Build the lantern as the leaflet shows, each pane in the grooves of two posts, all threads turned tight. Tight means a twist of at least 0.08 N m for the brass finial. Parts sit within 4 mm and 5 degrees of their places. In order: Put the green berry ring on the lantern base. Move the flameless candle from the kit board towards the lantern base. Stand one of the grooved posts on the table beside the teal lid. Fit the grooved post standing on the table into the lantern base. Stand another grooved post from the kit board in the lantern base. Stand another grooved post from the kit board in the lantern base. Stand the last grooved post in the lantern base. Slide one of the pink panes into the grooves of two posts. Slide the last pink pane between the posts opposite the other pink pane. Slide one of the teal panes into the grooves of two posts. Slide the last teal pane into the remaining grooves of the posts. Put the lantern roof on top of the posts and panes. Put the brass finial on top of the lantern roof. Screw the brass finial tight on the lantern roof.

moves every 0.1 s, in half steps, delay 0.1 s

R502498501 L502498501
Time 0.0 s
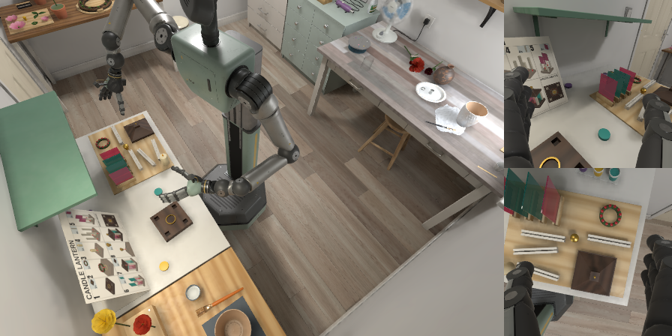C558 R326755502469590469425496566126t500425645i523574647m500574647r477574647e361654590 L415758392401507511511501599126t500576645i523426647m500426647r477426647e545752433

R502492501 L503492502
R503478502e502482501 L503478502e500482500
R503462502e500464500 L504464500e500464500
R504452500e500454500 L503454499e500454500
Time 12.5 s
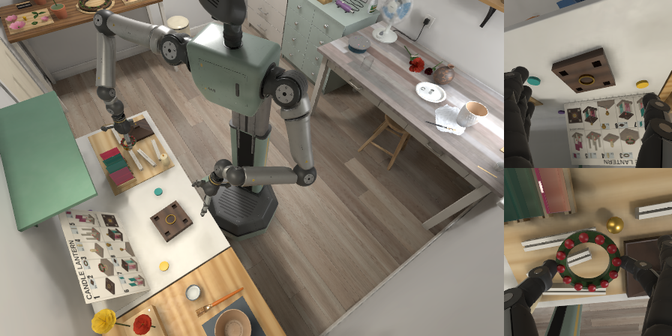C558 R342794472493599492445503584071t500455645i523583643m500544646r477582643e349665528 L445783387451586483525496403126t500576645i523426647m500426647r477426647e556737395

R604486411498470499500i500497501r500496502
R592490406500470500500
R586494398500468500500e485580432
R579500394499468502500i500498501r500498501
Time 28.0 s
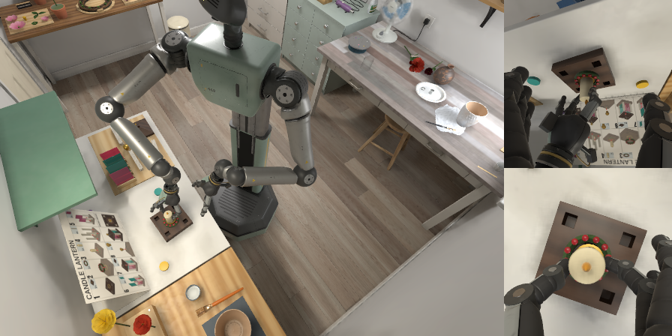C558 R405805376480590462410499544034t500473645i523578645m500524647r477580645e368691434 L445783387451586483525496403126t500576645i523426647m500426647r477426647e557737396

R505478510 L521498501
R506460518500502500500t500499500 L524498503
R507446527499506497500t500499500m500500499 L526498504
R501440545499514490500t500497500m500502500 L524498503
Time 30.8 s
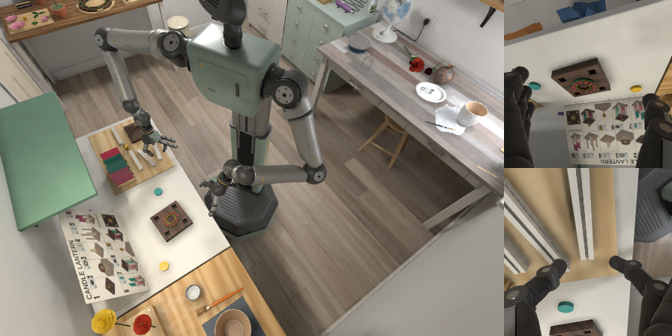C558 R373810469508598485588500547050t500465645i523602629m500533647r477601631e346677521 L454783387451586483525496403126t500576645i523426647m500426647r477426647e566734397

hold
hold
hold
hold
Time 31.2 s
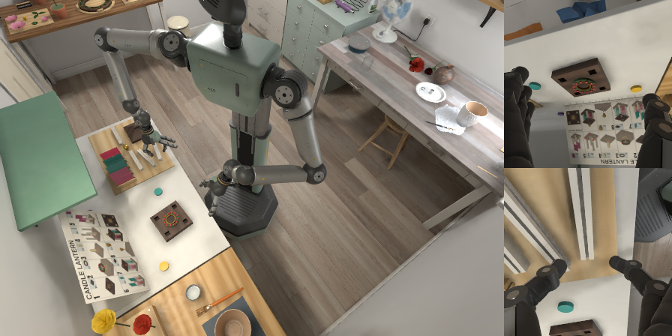C558 R373810469508598485588500547050t500465645i523602629m500533647r477601631e346677520 L454783387451586483525496403126t500576645i523426647m500426647r477426647e566734397

hold
hold
hold
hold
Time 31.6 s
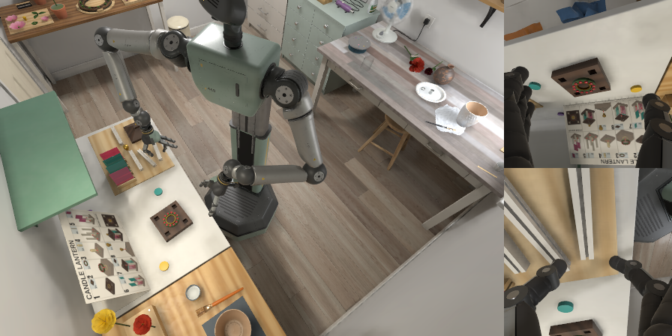C558 R373810469508598485588500547050t500465645i523602629m500533647r477601631e346677520 L454783387451586483525496403126t500576645i523426647m500426647r477426647e566734397

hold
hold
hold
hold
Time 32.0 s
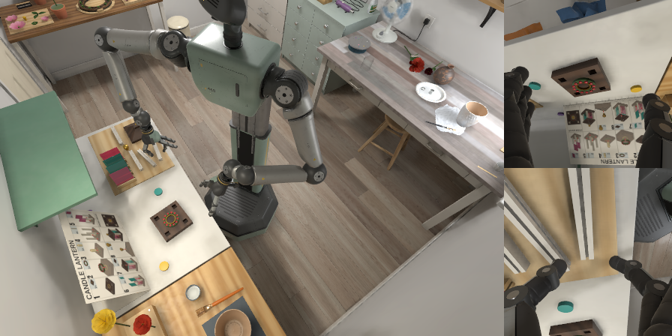C558 R373810469508598485588500547050t500465645i523602629m500533647r477601631e346677520 L454783387451586483525496403126t500576645i523426647m500426647r477426647e566734397

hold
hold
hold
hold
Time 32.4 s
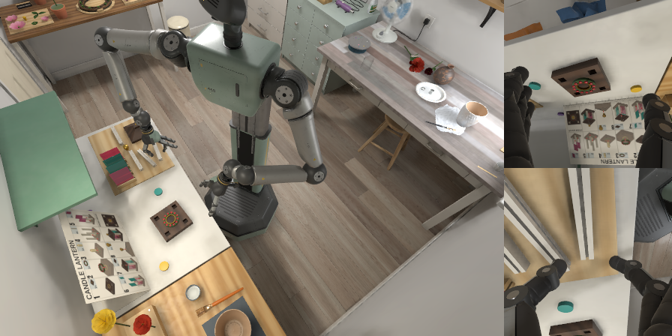C558 R373810469508598485588500547050t500465645i523602629m500533647r477601631e346677520 L454783387451586483525496403126t500576645i523426647m500426647r477426647e566734397

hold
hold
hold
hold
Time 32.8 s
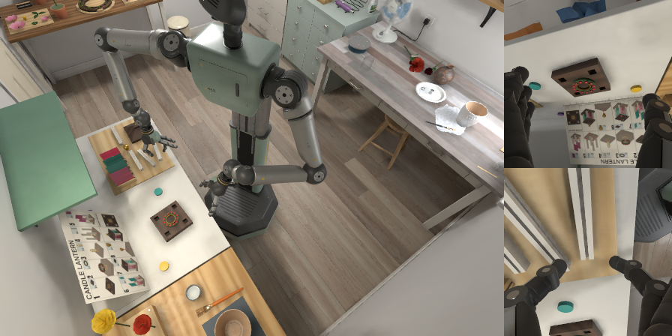C558 R373810469508598485588500547050t500465645i523602629m500533647r477601631e346677520 L454783387451586483525496403126t500576645i523426647m500426647r477426647e566734397

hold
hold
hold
R502504501t500502500m500498500r500502498
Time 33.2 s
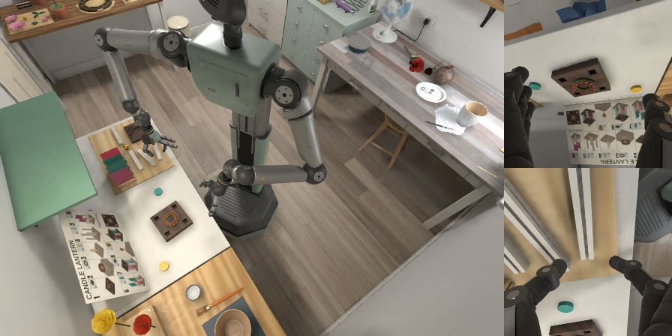C558 R373810469508598485588500547050t500465645i523602629m500533647r477601631e346677520 L454783387451586483525496403126t500576645i523426647m500426647r477426647e566734397

R503512499t500505500m500495500
R505522499
R505528499t500505500m500495500
R505530499t500505500m500494500
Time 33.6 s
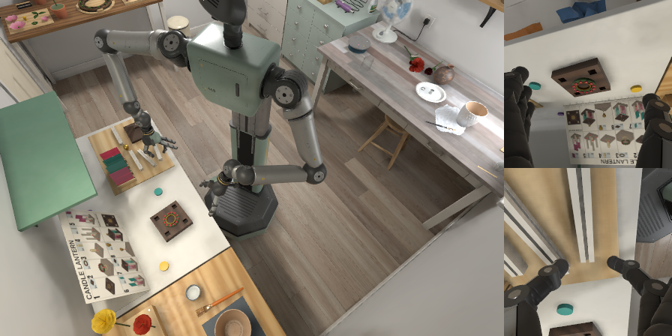C558 R373814469509598485588500547041t500470645i523602629m500528647r477600632e346680517 L454783387451586483525496403126t500576645i523426647m500426647r477426647e566734397

R504526498t500502499m500497499
R505520499t500505499i500498502m500492498r500501499
R503514499t500503500i500501500m500499500r500503497
Rt500503499i500499501m500495499r500502498
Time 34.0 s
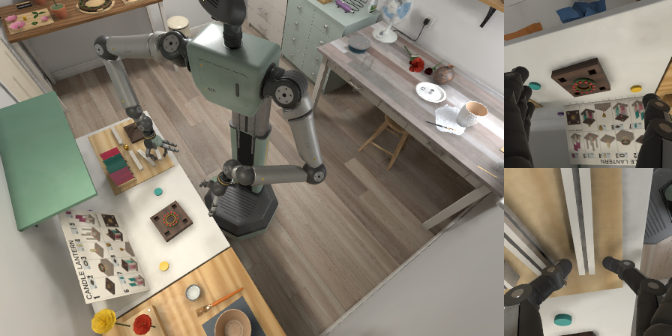C558 R374819468508598485588500547032t500473644i523602630m500523646r477599632e345684513 L454783387451586483525496403126t500576645i523426647m500426647r477426647e566734396

R502500501t500500501i500501499m500502501r500504497
Rr500503497
Rt500500501i500503497r500504496
Rt500501500i500502498m500499500r500502498
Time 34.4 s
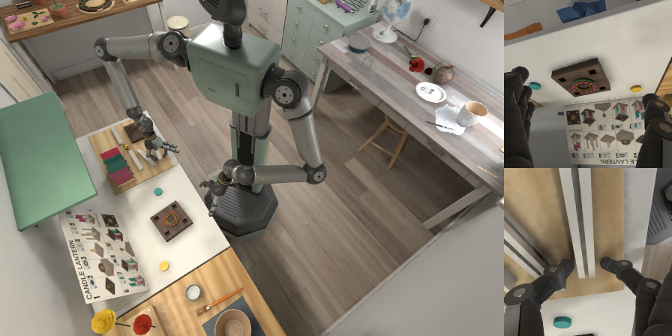C558 R374820468508598485588500547032t500474645i523600631m500523646r477601630e345684513 L454783387451586483525496403126t500576645i523426647m500426647r477426647e566734397

Rt500505500m500495500
Rt500506500
Rm500495500
Rt500505500m500495500
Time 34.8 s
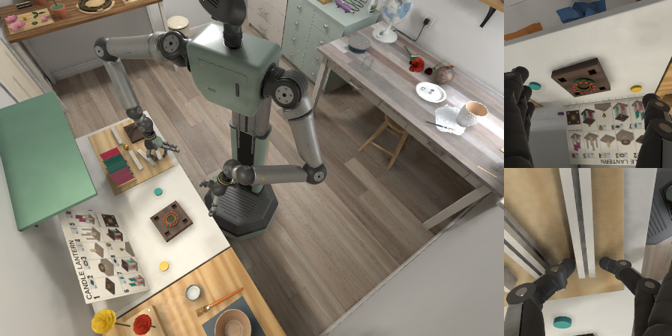C558 R374820468508598485588500547024t500478645i523600632m500520647r477603629e345684513 L454783387451586483525496403126t500576645i523426647m500426647r477426647e566734397

Rt500506500m500495500
Rm500495500
Rt500501499m500499499
R503498502t500501499i500502498m500499499r500498502
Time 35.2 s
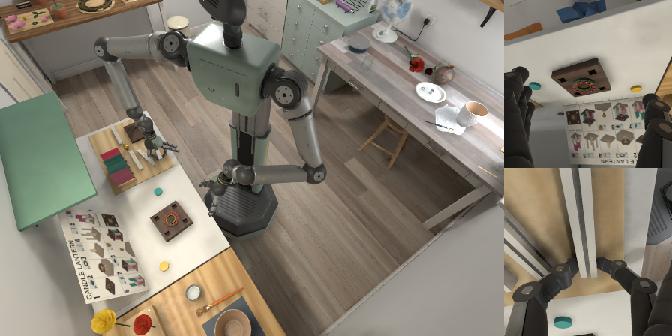C558 R374819468508598485588500547017t500481646i523600632m500516647r477603629e345684513 L454783387451586483525496403126t500576645i523426647m500426647r477426647e566734397

R502490504i500501499r500497503
R501478505502500501500
R498462508503500502500
R495448511503500502500
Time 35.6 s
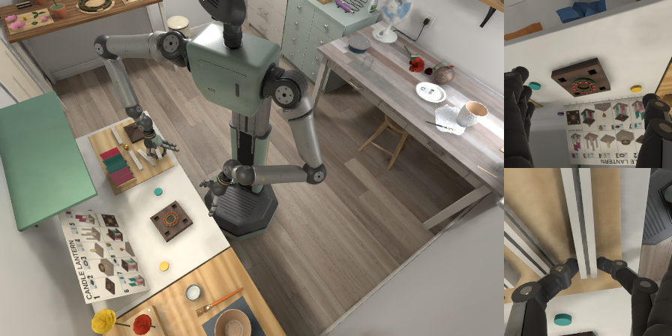C558 R373815469508599486588500547018t500481645i523599633m500517646r477600631e346681516 L454783387451586483525496403126t500576645i523426647m500426647r477426647e566734397

R492438521505500503500
R487432529507500504500
R480430540507500504500
R478436548507500504500
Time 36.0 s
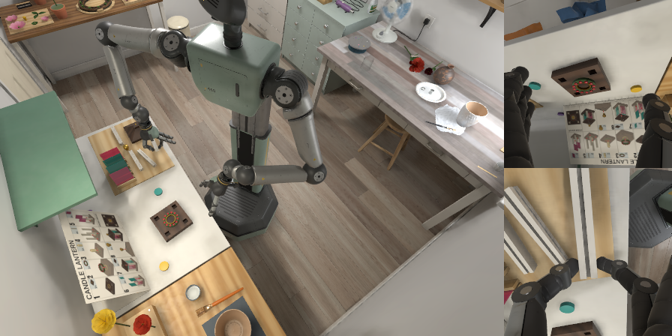C558 R370801475505599490588500547018t500481645i523598633m500517646r477600632e349671528 L454783387451586483525496403126t500576645i523426647m500426647r477426647e566734397

R474446554507500504500
R468454560507500504500
R468468565507500504500e533470553
R467478566507500504500
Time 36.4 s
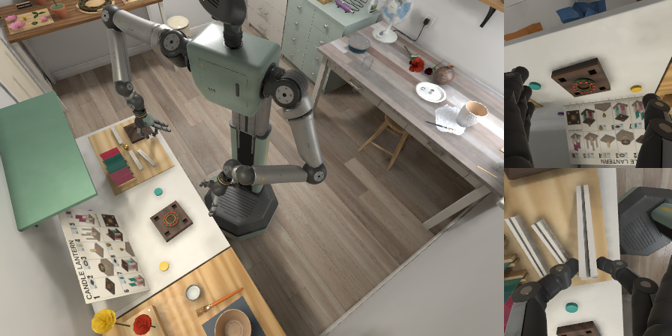C558 R363791488502600495588500547018t500481645i523598633m500517646r477600632e356662541 L454783387451586483525496403126t500576645i523426647m500426647r477426647e566734397

R469488558507500504500
R475494553505500503500
R482498538503500502500
R490500524503500502500
